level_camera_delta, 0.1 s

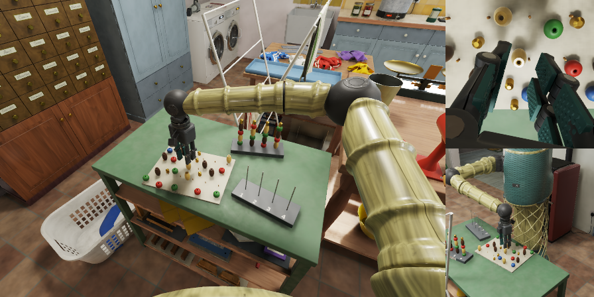R -142 586 597, 0 100 0, -82 1 57, 30. Base. Head 0 43. Camera 674, 0 68 74, 100 0 0

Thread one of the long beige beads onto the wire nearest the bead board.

R501503502501500500500 B500500500
